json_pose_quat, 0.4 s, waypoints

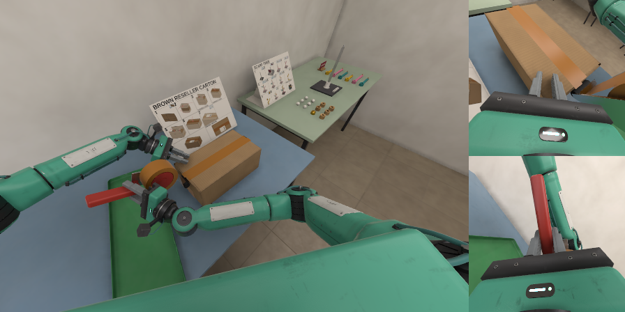R 462 250 238, 59 79 19, 22 -38 90, 22. L 623 91 154, -17 -82 -55, -98 21 0, 20. Base. Head -11 49. Camera 131 -14 699, 65 -13 -75, -20 -98 0
{"right": {"position": [0.462, 0.250, 0.238], "rotation": [0.087, 0.323, 0.551, 0.765], "gripper": 0.022}, "left": {"position": [0.623, 0.091, 0.154], "rotation": [0.367, 0.555, -0.685, 0.298], "gripper": 0.020}, "base": [0.000, 0.000, 0.000], "head": [-0.200, 0.849]}

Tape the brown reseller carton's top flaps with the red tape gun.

{"right": {"position": [0.466, 0.244, 0.219], "rotation": [0.093, 0.319, 0.555, 0.762], "gripper": 0.000}, "left": {"position": [0.622, 0.092, 0.147], "rotation": [0.362, 0.559, -0.687, 0.292]}}
